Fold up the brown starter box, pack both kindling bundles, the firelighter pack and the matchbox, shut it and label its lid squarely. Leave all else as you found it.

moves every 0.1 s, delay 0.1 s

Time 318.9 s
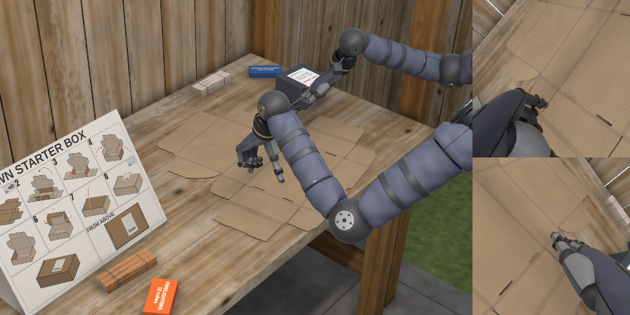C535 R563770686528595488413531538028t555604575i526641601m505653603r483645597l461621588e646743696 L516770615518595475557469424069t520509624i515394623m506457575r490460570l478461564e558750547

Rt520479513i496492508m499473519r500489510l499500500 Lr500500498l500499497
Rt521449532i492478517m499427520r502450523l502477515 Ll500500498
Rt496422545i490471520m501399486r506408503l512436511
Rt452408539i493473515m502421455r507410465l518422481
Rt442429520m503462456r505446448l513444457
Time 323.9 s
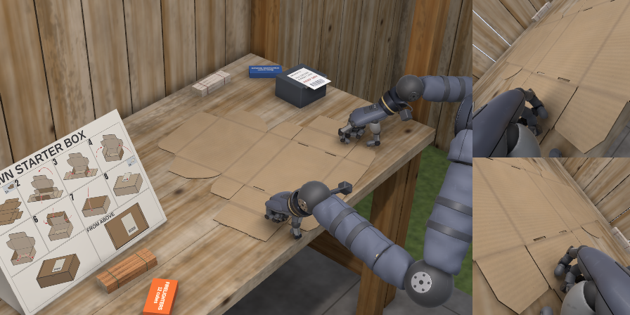C535 R585797685490600501401490505030t515516607i516578608m506544575r490540567l478539559e693756698 L529797598495600508546510412029t515483607i516422607m506457574r490460566l479461559e591758511

R494500491 L507500510
R494499491t502499500 L506499509t502501500
R495497492 L506498508
R495494492 L505494508t503500500
R496489493t505501499 L505489507
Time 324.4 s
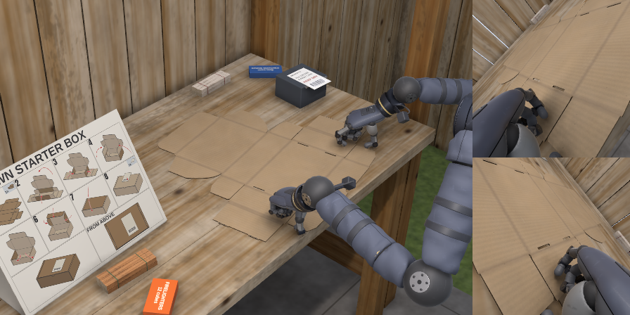C535 R583796682490600501401490504032t512514608i516578608m506544575r490540567l478539559e690758696 L532797602495600508546510412032t512486608i516422607m506457574r490460566l479461559e592760513

R496484492t507502499 L505484507t507498499
R495481490t509503498 L506481508
R493480488t510504498 L507480510t509497498
R492481485t511504498 L508482513t510496498e497505510
R490483483t512503498 L510484516t511497498
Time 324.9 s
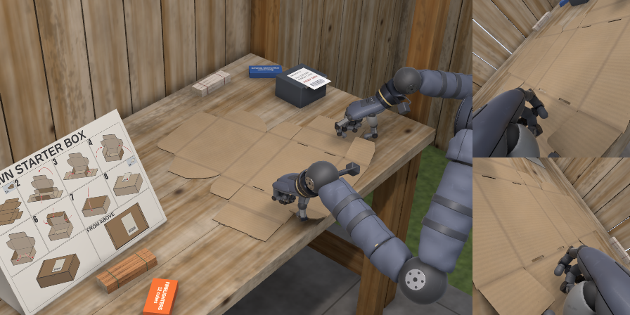C535 R581787680490599501401490503031t511515607i516578608m506544575r490540567l478539559e687757697 L534787604494599508546510412031t511485607i516422607m506457574r490460566l479461559e589759514

R488487481t512502498 L510488518t512497498
R486493480t511501499 L511492520
R486497480t509499500 L511496521t509500499
R487501480t505497500 L511500521t505502500
R488503480499501500500t504495501 L512502521501499499500t503504501
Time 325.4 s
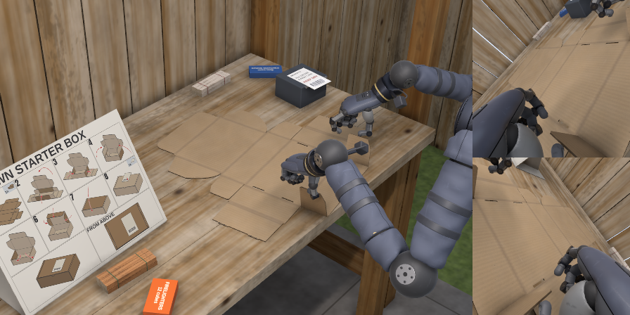C535 R575779670489599500401489504025t522521605i516578608m506544575r490540567l478539559e678758695 L539779613495599509546510412026t522480605i516422607m506457574r490460566l479461559e586762521

R489505481498501501500t503494501 L512505520502499499500t502505501
R489507481497500503500t501493501 L512507518504500498500t500505501
R489506483494500505500t499495501 L511509517506500496500t498506501
R490507484492500506500t497496500 L510508516509500495500t497504500
R491510485491500506500t497497500 L510510515510500494500t497503500
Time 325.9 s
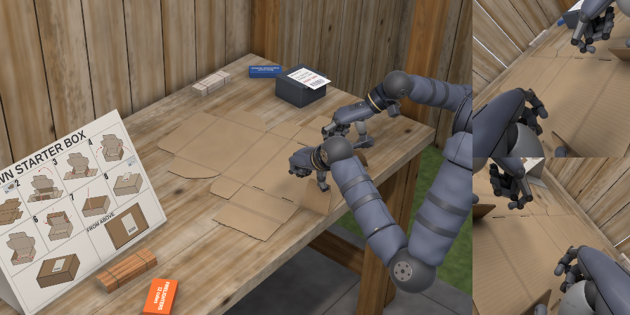C535 R569781660485599493401485505032t523515607i516578608m506544575r490540567l478539559e672762689 L545781623500599516547514413031t523485607i516422607m506457574r490460566l479461560e589766528

R492513486490500507500t496499500 L509513514510500494500t497502500
R492516488489500507500t496500499 L508515512511500494500t496501499
R493517489490500507500t495501499 L507516511511499494500t495500499
R494518490492500505500t495501499 L506518509508499495500t495499499
R496520492495500503500t496501499 L504520508505500497500t496499499
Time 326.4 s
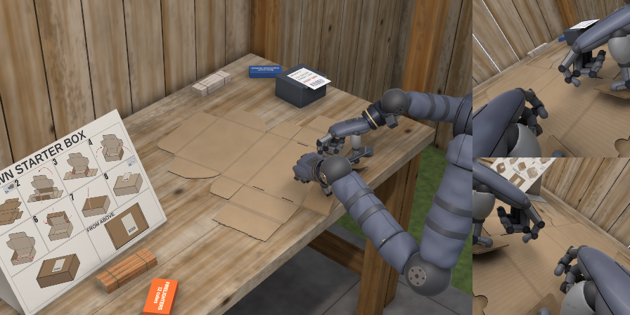C535 R564789653474593475404475508032t517514607i516578608m506544575r490540567l478539559e676766683 L550789631511593535550525417031t517486607i516422607m506457574r490460566l479461559e597769528

R497516495 L503517505
R499509498499500501500 Lt499499499
R500499501501500499500t500500499 L500498500499500500500e502502503
R500482504503500497500 L497481498497500501500t501501500
R502465508505500497500 L494464494495500504500t501501500
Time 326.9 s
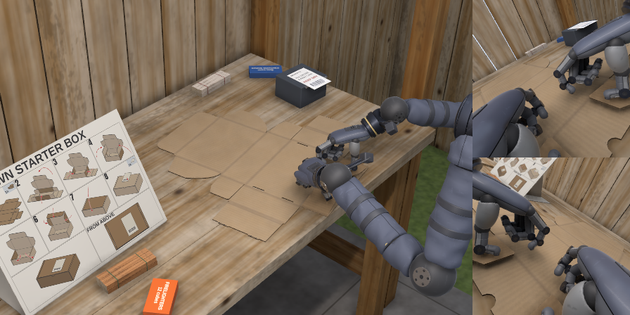C535 R564791651473593473404475509030t514516607i516578608m506544575r490540567l478539559e677767681 L551792632513592536550525417029t514483607i516422607m506457574r490460566l479461560e599770529

R509459513507500497500t501499500 L492459486494500505500t502501500
R511462520507500496500t502499500 L487462482493500504500
R508468528507500496500 L479468481493500504500
R500479535506500496500t501500500 L468479485494500504500
R490492541505500496500 L459494492495501503500
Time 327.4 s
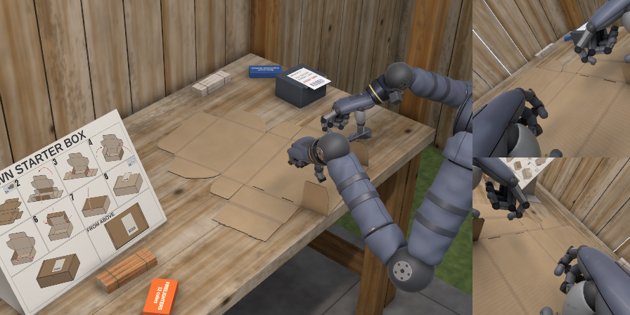C535 R568772662479597485402480506030t516516607i516578608m506544575r490540567l478539559e673761690 L543772624504597525548520415030t516484607i516422607m506457574r490460566l479461560e587766528

R482502544504500497500 L453503497496500502500e475490510
R479507545504500498500 L450506499496500502500e477491514
R479508545503500498500 L451508500497500502500
R479509544503500498500 L452510501497500503500
R477512542503500499500 L453513502497500503500
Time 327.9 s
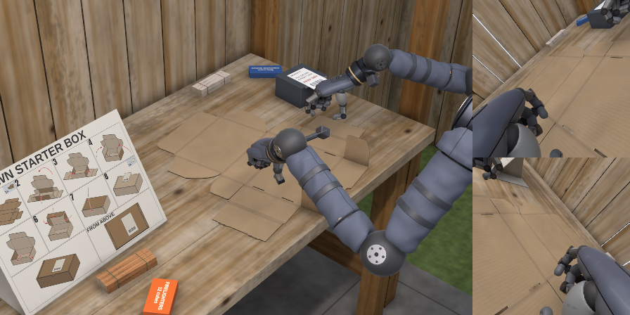C535 R558774687485598492401485505030t516516607i516578608m506544575r490540567l478539559e667753698 L517774622501598518547515413030t516484607i516422607m506457574r490460566l479461560e573760533

R476516539504501499500 L454516504497500503500
R475520536504501498500 L456520507497500502500
R474524534503500498500 L458524510497500502500
R473527532503500499500 L460527511497499503500
R472528531504500499500 L461528512497499503500
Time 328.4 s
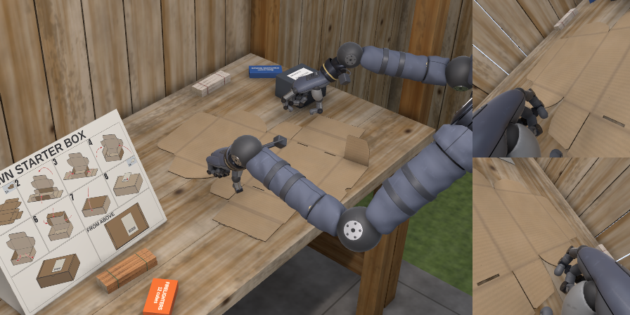C535 R544785708488599497401489504030t516516607i516578608m506544575r490540567l478539559e654746699 L492785625498599512546511412030t516484607i516422607m506457574r490460566l479461560e562754545

R479522523503500499500 L471522509498500502500
R490510510 L486510505
L498502501
hold
hold
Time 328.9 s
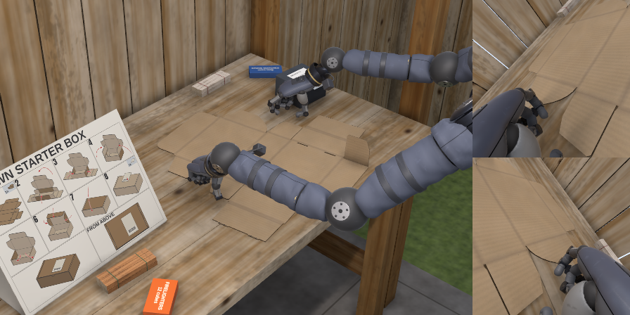C535 R537792716490599500401490504030t516516607i516578608m506544575r490540567l478539559e642741695 L482792628496599510546510412030t516484607i516422607m506457574r490460566l479461560e557749556

hold
hold
R499502500 L499501500
L499501500
hold
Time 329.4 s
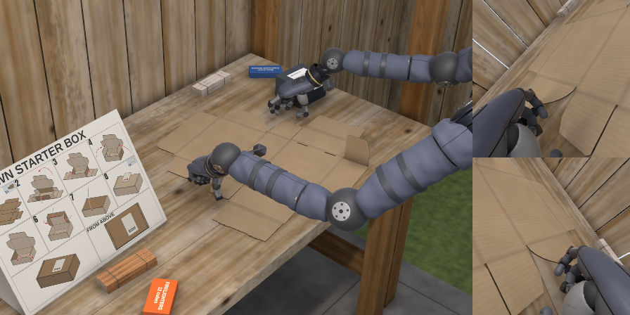C535 R537793716490599500401490504030t516516607i516578608m506544575r490540567l478539559e642741695 L481792628495599510546511412030t516484607i516422607m506457574r490460566l479461560e557749556

hold
R498507499 L500507503
R495513498 L501513506
R493512495 L502512509
R493507492 L503507510
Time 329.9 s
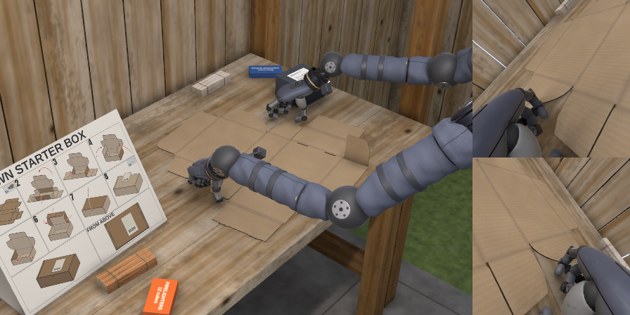C535 R535796715490599500401490504030t516516607i516578608m506544575r490540567l478539559e640741693 L482796630496599510546511412030t516484607i516422607m506457574r490460566l479461560e557750558

R495502491 L505502509
R495497491r500500499 L506498508
R495492492t503500500 L505493508500500500500t503500500
R495487493t506501500 L504487507
R495482492t508501499 L505482508t508499499
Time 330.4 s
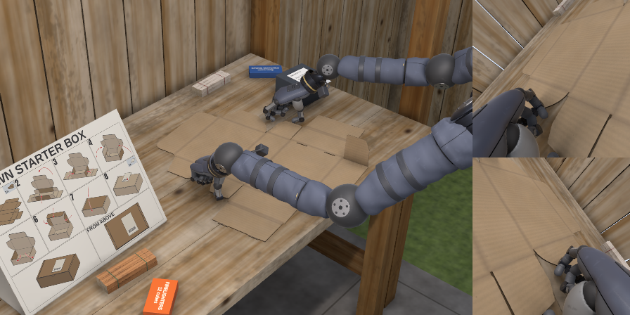C535 R534795713490599501401490504031t510515607i516578608m506544575r490540566l478539559e638740692 L483795633495600509546510412031t510485607i516422607m506457574r490460566l479461560e558750560

R494479490t509502499 L507480510t509498499
R492480487t510502499 L508481512t510498499
R490482484t511502499 L509483515t511498499
R488485481t511502499 L511486518t511498499
R487490480t511501499 L512490520t511499499
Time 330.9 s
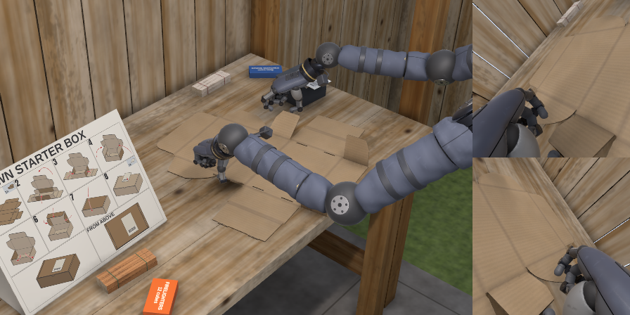C535 R531784709489599501401489503030t512517607i516578608m506544575r490540566l478539559e638738693 L485783637494599509546511412029t513483607i516422607m506457574r490460566l479461560e557748560

R486495479t511500499 L512496521
R486500479 L512500521t507502500
R487504480t505497500 L513503521t504503501
R489506481499501500500t503496501 L513506519501499499500t503504501
R489508481497501502500t500495502 L513508518503500498500t502505501
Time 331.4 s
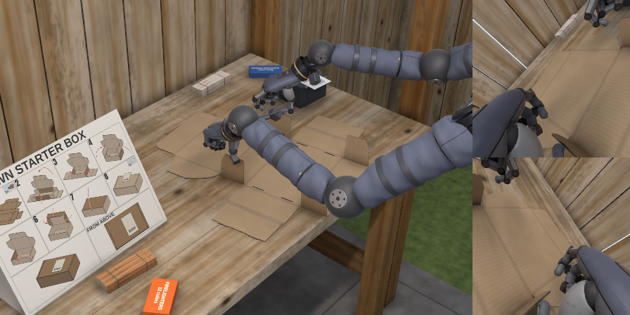C535 R524778698489599500401489504026t523520605i516578608m506544575r490540566l478539559e632736690 L492778647495599509546511412026t522480606i516422607m506457574r490460566l479461560e557748565

R489510482495500503500t498494502 L512510518505500497500t501507501
R489508483493500505500t497496501 L510510517508500496500t499505501
R491509485492500506500t497497500 L510509515509500495500t498503500
R492512486491500507500 L510511514510499494500t497502500
R492514487490500507500t497500500 L509514514510500493500t496500500
